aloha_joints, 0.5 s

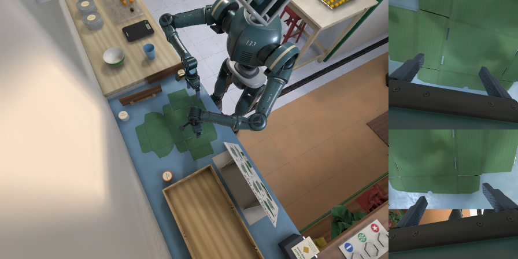R joints 78 39 -94 121 72 -71 92, 376 -70 125, 10 23 -97, -14 -96 -24, 110. L joints 68 27 -75 80 73 -89 34, 517 119 99, -2 -6 -100, -28 -96 6, 110. Torso joints 487. Base. Camera 777 457 1129, -23 -30 -93, -79 62 0
[1.180, 0.468, -1.305, 1.401, 1.267, -1.552, 0.602, 1.00, 1.365, 0.685, -1.644, 2.107, 1.260, -1.241, 1.600, 1.00, 0.487, 0.000, 0.000, 0.000]

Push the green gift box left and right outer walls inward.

[1.180, 0.469, -1.305, 1.401, 1.267, -1.551, 0.601, 1.00, 1.418, 0.631, -1.725, 2.107, 1.328, -1.362, 1.775, 1.00, 0.488, 0.000, 0.000, 0.000]
